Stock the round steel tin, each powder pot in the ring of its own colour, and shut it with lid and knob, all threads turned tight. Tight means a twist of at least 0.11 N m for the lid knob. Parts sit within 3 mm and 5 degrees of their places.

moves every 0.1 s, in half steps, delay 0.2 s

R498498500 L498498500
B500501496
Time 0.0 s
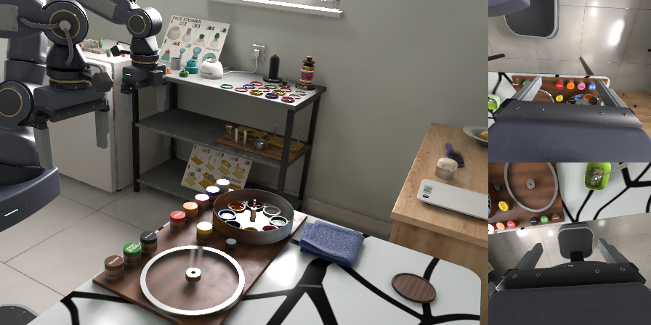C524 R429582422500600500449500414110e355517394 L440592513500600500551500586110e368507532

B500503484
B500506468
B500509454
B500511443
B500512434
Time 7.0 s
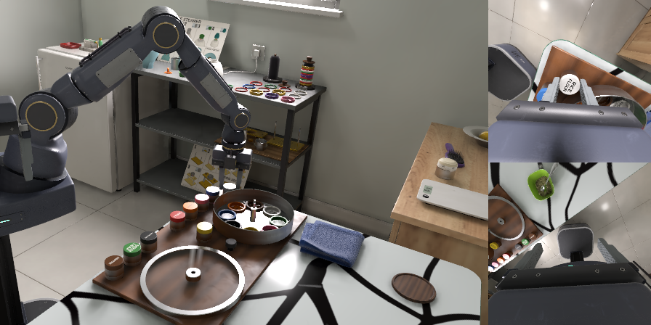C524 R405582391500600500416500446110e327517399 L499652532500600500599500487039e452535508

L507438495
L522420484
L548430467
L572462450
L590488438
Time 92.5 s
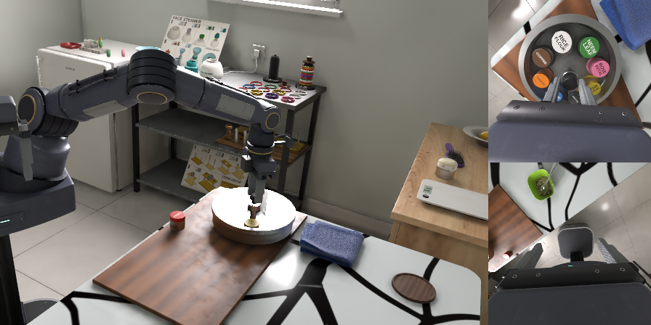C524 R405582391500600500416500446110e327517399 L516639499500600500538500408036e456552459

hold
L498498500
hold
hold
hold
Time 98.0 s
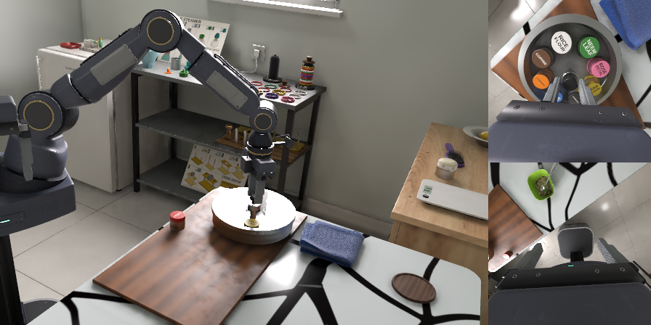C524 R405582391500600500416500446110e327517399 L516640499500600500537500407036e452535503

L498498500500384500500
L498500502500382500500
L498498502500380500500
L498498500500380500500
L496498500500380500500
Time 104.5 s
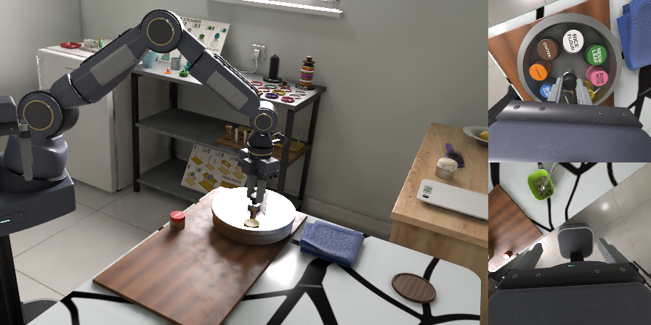C524 R405582391500600500416500446110e327517399 L516640499500600500565500424026e453535502

L498498502500502500534
hold
hold
hold
hold
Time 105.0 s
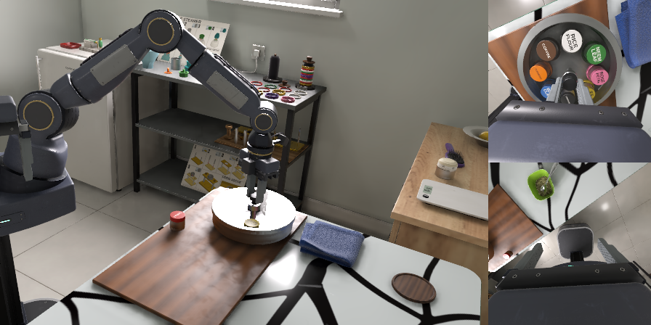C524 R405582391500600500416500446110e327517399 L516640499500600500562500422036e453536503

hold
L498492500
L496470500
L494442501
L473416503
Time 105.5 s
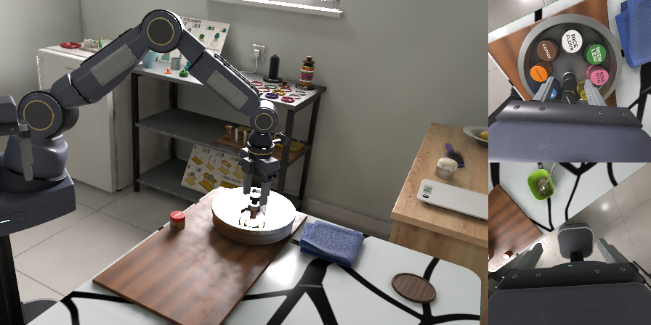C524 R405582391500600500416500446110e327517399 L516639499500600500562500421060e453535503

L451404508
L422416511
L408440514
L418464513
L439478509
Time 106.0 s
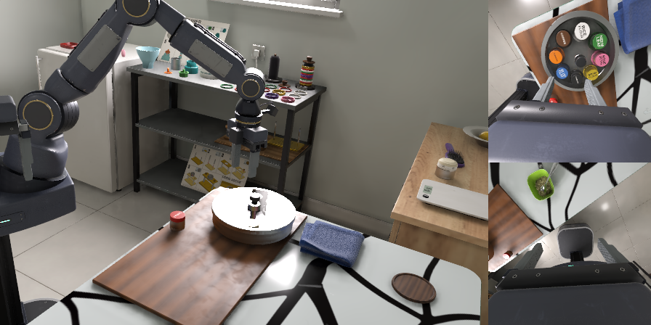C524 R405582391500600500416500446110e327517399 L507621501500600500562500421060e439522505

L465488504
hold
hold
hold
hold
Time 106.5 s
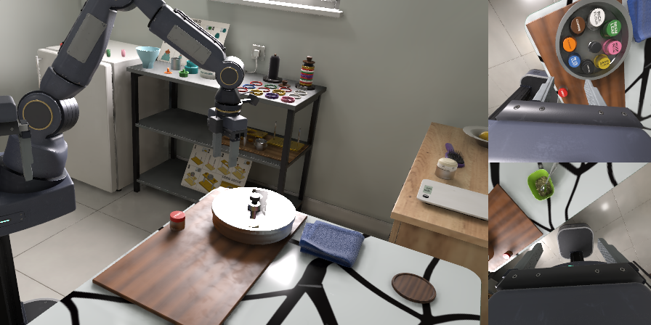C524 R405582391500600500416500446110e327517399 L494615502500600500562500421060e427515506

hold
hold
hold
hold
hold
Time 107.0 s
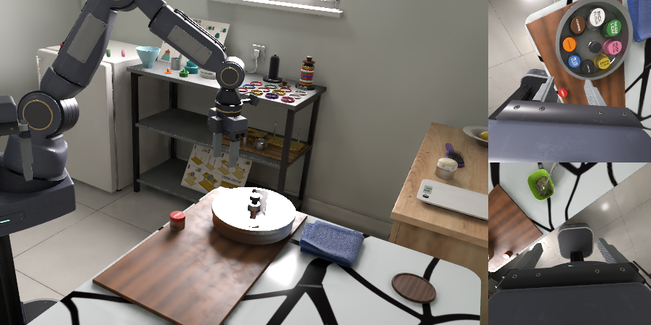C524 R405582391500600500416500446110e327517399 L494615502500600500562500421060e428515506

hold
hold
hold
hold
hold
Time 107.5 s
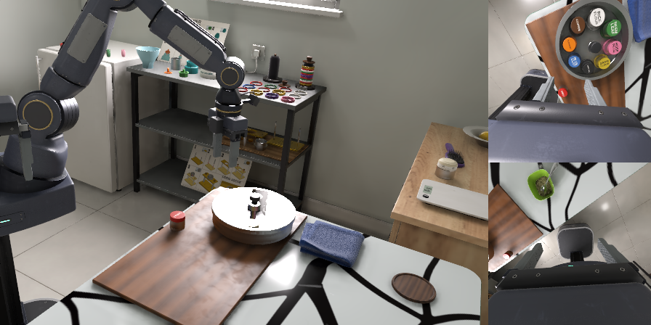C524 R405582391500600500416500446110e327517399 L494615502500600500562500421060e428515506

hold
hold
hold
hold
hold
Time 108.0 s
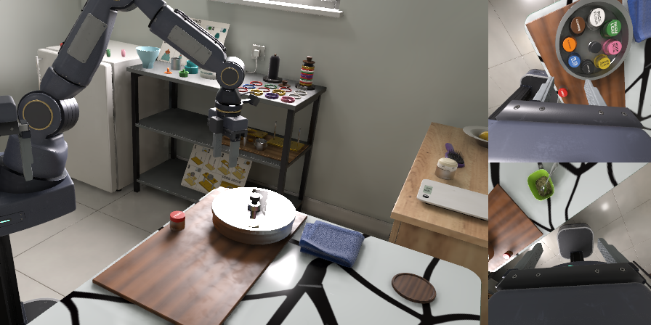C524 R405582391500600500416500446110e327517399 L494615502500600500562500421060e428515506

done
